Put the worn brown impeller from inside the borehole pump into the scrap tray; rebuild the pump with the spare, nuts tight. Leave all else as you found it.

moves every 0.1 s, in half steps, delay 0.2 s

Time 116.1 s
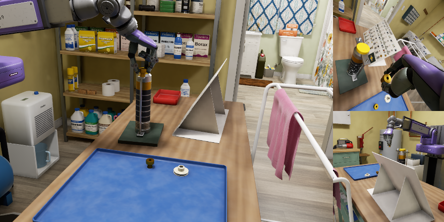C520 R483550484499600501590500543019t515530622i523564623m506564622r492529565l483531557e435505473

R499574435499540499500t501515495i499492498m500495498
R497574436497540500500
R497574436497542500500
R499574435497542500500
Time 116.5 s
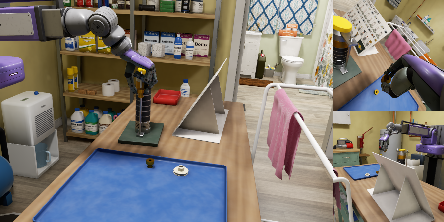C520 R483565471500600501599500516019t515530622i524564623m506564622r492529565l483531557e431517468

R499574438499540499500
R499574438499540499500
R499576438499540501500
R499584441499538501500
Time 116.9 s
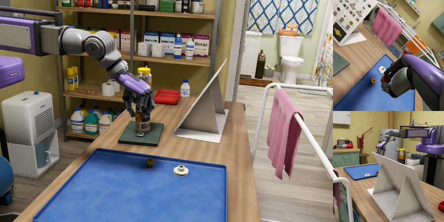C520 R483578459500600501600500490019t515530622i524564623m506564622r492529565l483531557e431527465

R499592446497532500500
R499592463497522500500
R498588479499514499500
R500574492
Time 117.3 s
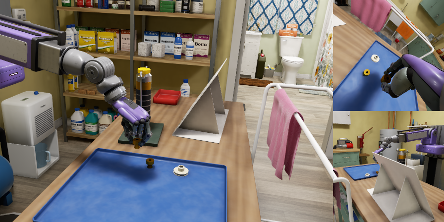C520 R483597446500600501593500463019t515530622i524564623m506564622r492529565l483531557e432544461

R497552497
R499528501
hold
hold
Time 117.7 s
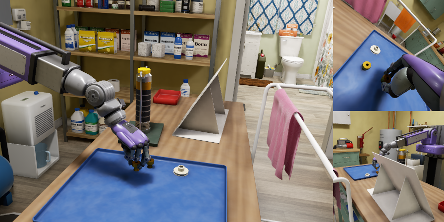C520 R483610444500600500591500459019t515530622i524564623m506564622r492529565l483531557e433553460

R499498499
hold
R499502499
R500512500
R500516500t500514496i498490498
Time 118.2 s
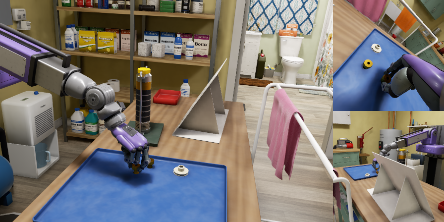C520 R483612444500600500591500459019t515530622i524564623m506564622r492529565l483531557e433554460

R499516499
R497510500
hold
hold
